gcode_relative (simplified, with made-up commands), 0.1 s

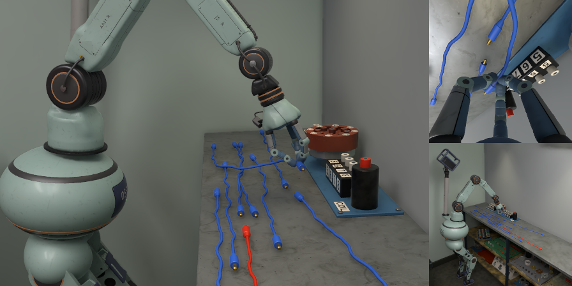R 527 -155 88, 37 -14 -92, 93 11 36, 1, tips 0 -15 146, 2 2 146, -7 4 143. Base. Camera 331 -1282 432, 0 97 -25, 100 -1 -5

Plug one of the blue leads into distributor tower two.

G91 G1 X6.6 Y11.6 Z6.7 A2.5 B-3.6 C-4.0 S6.1
M100 (thumb) 0.0 1.8 -1.6
M100 (index) -2.0 -0.7 -2.7
M100 (middle) 1.3 -1.6 -2.4
